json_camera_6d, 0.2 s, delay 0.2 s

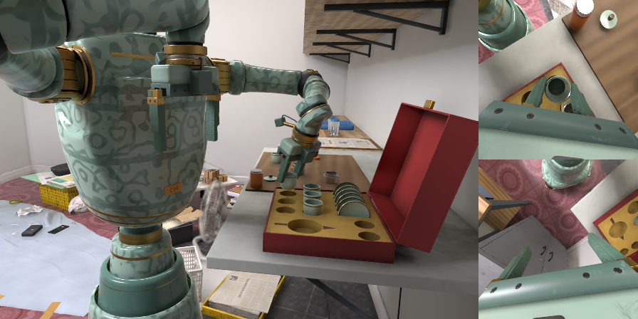R -88 -36 599, -1 97 23, 63 -17 76, 110. L 140 47 987, -23 81 53, 82 -13 56, 45. Base. Camera 362, 1 -97 -23
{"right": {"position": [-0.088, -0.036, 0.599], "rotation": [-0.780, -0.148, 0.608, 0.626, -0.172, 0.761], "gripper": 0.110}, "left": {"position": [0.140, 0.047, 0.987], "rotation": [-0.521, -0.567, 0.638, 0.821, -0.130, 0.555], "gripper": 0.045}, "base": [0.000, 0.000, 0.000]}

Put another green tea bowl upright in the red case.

{"right": {"position": [-0.089, -0.037, 0.599], "rotation": [-0.780, -0.147, 0.608, 0.626, -0.172, 0.761], "gripper": 0.110}, "left": {"position": [0.140, 0.061, 0.989], "rotation": [-0.521, -0.567, 0.638, 0.821, -0.130, 0.555], "gripper": 0.034}, "base": [0.000, 0.000, 0.000]}
